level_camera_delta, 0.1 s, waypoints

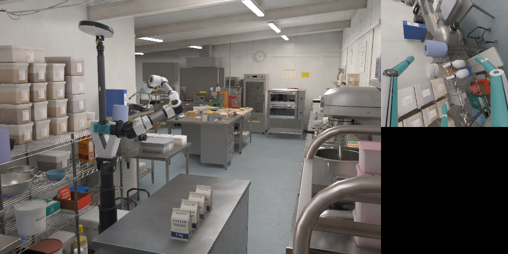R -447 256 3129, -54 56 63, -7 72 -69, 175, tips 0 -96 199, 83 48 199, -83 48 200. Base. Camera 1199, 0 16 99, 100 0 0

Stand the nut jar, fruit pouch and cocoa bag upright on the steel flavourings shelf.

R500500499500501500500i500500500m500500500 B472510500
